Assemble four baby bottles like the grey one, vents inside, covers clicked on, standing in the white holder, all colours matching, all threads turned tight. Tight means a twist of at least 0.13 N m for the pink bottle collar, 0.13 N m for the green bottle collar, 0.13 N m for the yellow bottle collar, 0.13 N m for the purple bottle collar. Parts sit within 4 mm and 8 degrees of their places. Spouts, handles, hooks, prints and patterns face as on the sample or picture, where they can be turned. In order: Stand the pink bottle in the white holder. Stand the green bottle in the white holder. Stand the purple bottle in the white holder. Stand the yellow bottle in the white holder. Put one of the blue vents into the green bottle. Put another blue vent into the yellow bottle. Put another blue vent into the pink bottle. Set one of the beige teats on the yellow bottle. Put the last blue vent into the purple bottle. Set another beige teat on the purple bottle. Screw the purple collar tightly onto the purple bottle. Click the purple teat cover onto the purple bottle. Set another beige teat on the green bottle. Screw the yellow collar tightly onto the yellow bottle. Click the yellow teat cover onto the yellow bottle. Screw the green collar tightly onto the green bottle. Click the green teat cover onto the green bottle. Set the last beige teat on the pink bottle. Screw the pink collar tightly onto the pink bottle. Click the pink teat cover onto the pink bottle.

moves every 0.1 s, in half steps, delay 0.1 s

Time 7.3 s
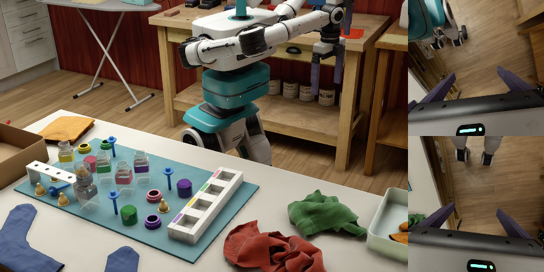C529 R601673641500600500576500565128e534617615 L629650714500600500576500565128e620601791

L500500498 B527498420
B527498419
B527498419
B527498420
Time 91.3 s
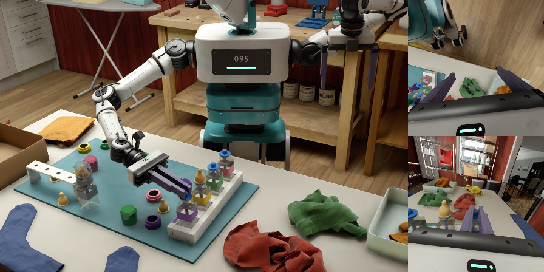C529 R479692519577518439438500422015e405669631 L604650591500600500599500488128e653601645

hold
hold
hold
R497484500504504501500
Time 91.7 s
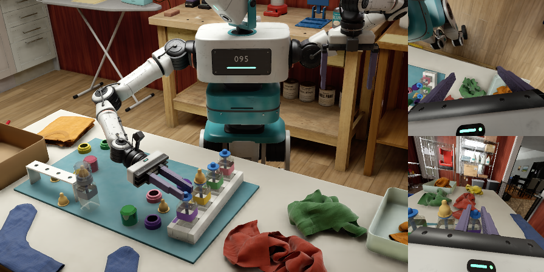C529 R479693519577519439438500422029e405670631 L604650591500600500599500488128e653601645

R492462503509508502500
R479446508516512503500
R465442512523518504500
R451448516526522504500e470396522
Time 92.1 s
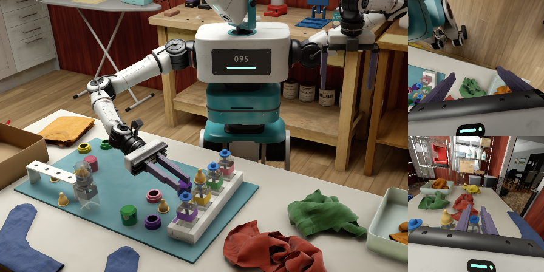C529 R476684520572526435432506427029e401661633 L604650591500600500599500488128e653601645

R443464519527522505500
R438478520529522504540
R433488521529522504540
R431492524530524505540
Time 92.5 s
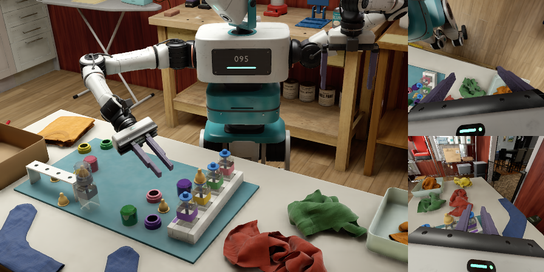C529 R463677524559542431420517442029e396641639 L604650591500600500599500488128e653601645

R429496526530524505540
R427496526529522504540
R424498529529522504523
R424498532529524507500
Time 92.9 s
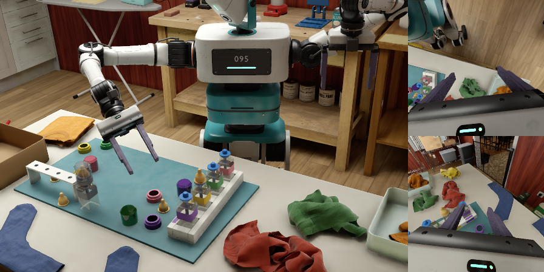C529 R445676531544560433410525464069e394633648 L604650591500600500599500488128e653601645

R427498532529524507500
R428498530529522504500
R430498532529522504500
R427498532527522505500e503478503
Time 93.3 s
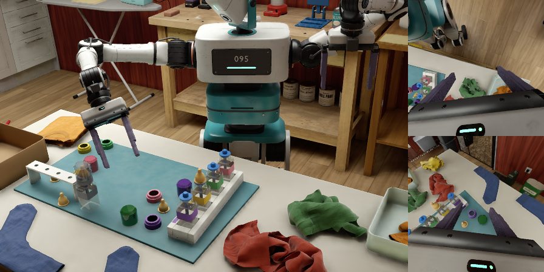C529 R429676538530575441405527486081e393631651 L604650591500600500599500488128e653601645

R427500532529522507500e504478498
R426500533529522507500e504484495
R423502536527522505500
R417504537529524504500
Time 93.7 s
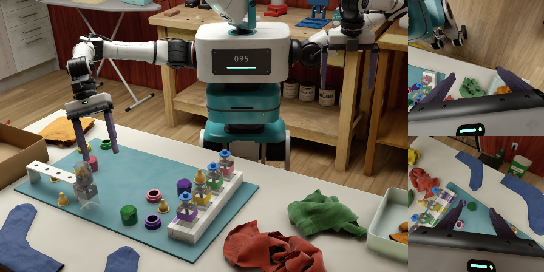C529 R414675544519586453403525505081e394627651 L604650591500600500599500488128e653601645

R415508537530524505500
R413510536529522507500
R413512536529522507500
R413518536529522507500
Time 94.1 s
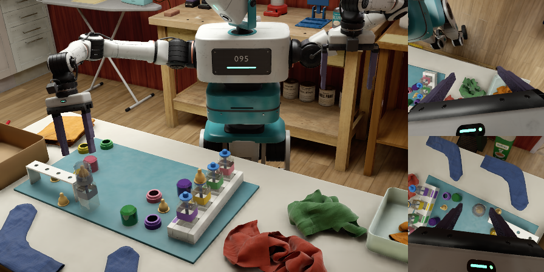C529 R395677553510595470405518527081e395625648 L604650591500600500599500488128e653601645

R413526536529522507500e516488466
R417542534526522507500e516490461
R425560530524520505500e516506461
R442578524520516504500
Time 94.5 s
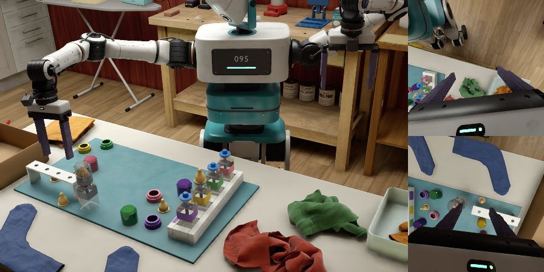C529 R377684560503599489411507545081e398623640 L604650591500600500599500488128e653601645

R464592514514512505500
R481588507510508504500
R490572505
R496546502502502501500
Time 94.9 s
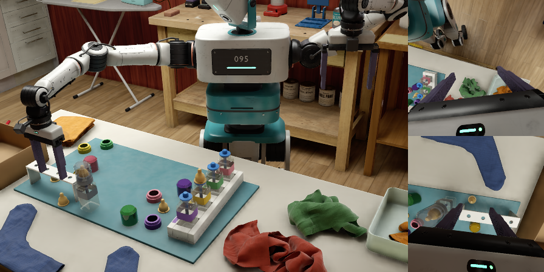C529 R370703563500600500415500552081e400629632 L604650591500600500599500488128e653601645

R500520500
hold
hold
hold
R500526500
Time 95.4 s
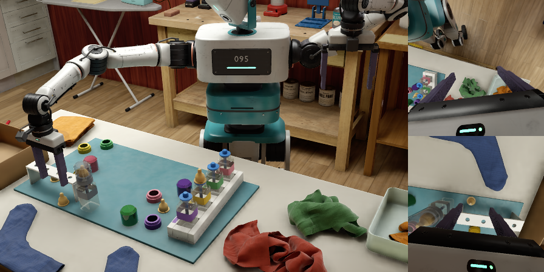C529 R370707564500600500415500553081e400631632 L604650591500600500599500488128e653601645

R500552500
R500568500
R498570499
R498558499
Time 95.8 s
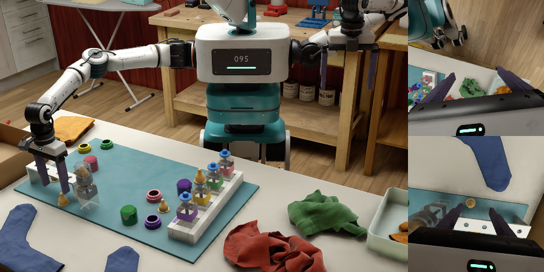C529 R370717564500600500415500553081e400635631 L604650591500600500599500488128e653601645

R500542500
R500522500
hold
hold
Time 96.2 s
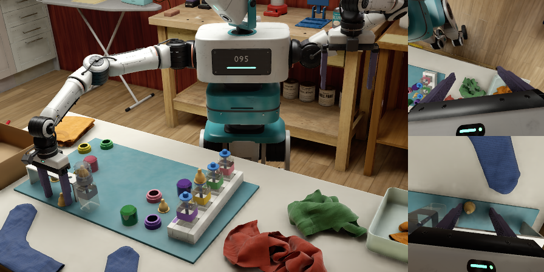C529 R370727563500600500415500553081e401640629 L604650591500600500599500488128e653601645

R500498500500500500460
R499500502500500500460
R500500500500500500460
hold
R500500500500500500460
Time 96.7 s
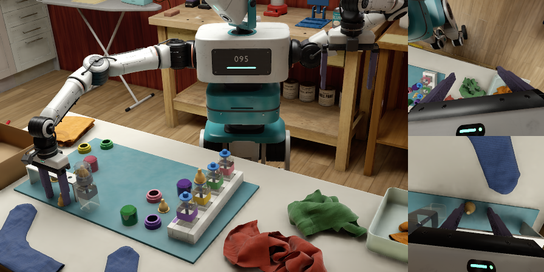C529 R370727563500600500415500553058e401640629 L604650591500600500599500488128e653601645

R500500500500500500477
hold
hold
hold
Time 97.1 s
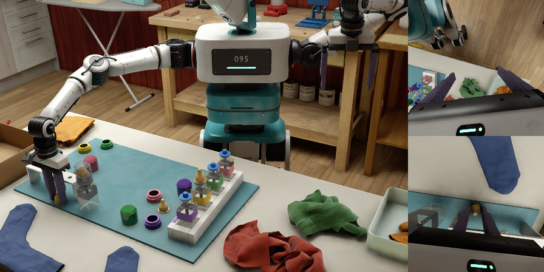C529 R370727563500600500415500553028e401640629 L604650591500600500599500488128e653601645

hold
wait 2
R500476500
R500448500
R500420500
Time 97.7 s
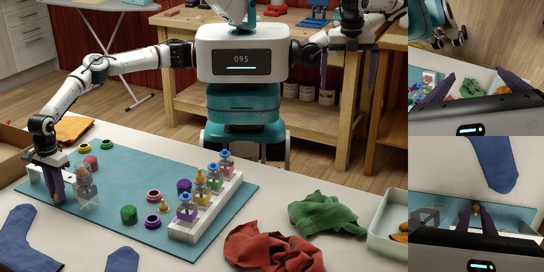C529 R370723563500600500415500553027e401639629 L604650591500600500599500488128e653601645

R502402501500498500500
R503394500500486500500
R506394500501472498500
R521402492501466498500
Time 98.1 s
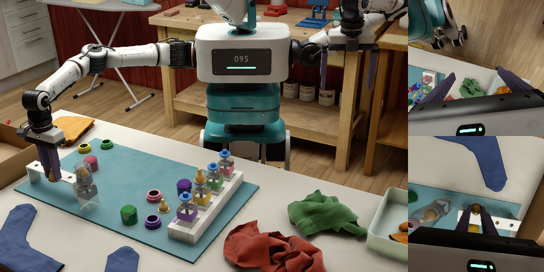C529 R370702563500600499411500546027e400631633 L604650591500600500599500488128e653601645

R541412483502464501500
R566432473502464501500
R584452467500464500500e516466485
R594468463501464498500e521472479
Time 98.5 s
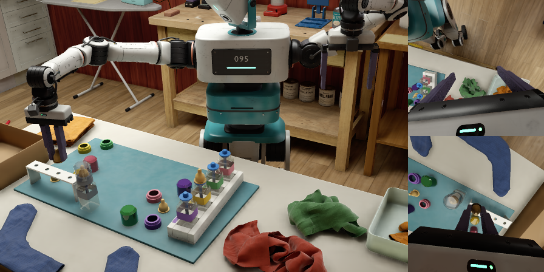C529 R381684559500600500402500520027e402624631 L604650591500600500599500488128e653601645

R598476461501466498500
R598486461500466500500
R599492459498464499500
R599502459500464497500
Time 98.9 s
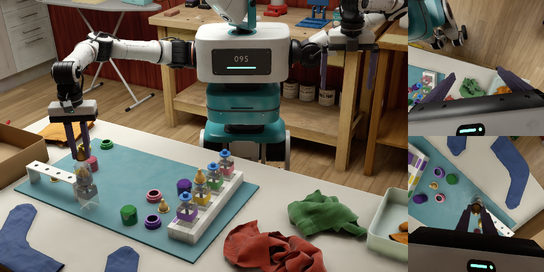C529 R405679549499600500401499490027e408618624 L604650591500600500599500488128e653601645

R599508459501464498500
R599514459500464500500
R599514459498464499500
R599514459498464499500
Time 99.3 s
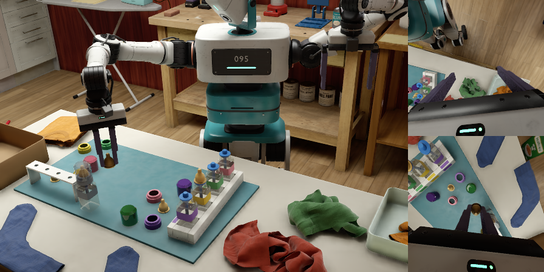C529 R424681542499600500406500466027e414618617 L604650591500600500599500488128e653601645

R599514459498464499500e552500453
R599514459500464500500e561502452
R598516461500464500500e565506453
R598516461498464499500
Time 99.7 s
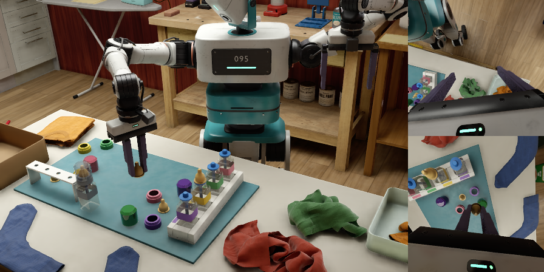C529 R449685532500600501421500439027e430619604 L604650591500600500599500488128e653601645

R597514460498466499500
R597514460500466500500
R594514463500466500500
R576512468497472500500
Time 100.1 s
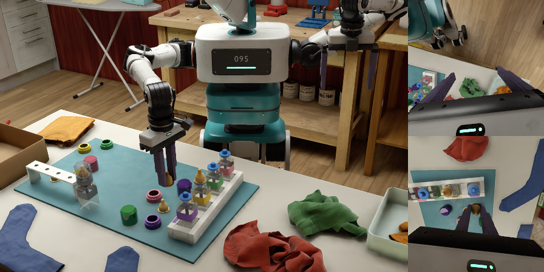C529 R468688524500600501437501422027e443622597 L604650591500600500599500488128e653601645

R552508477497480500500
R526504488
R508500497
hold
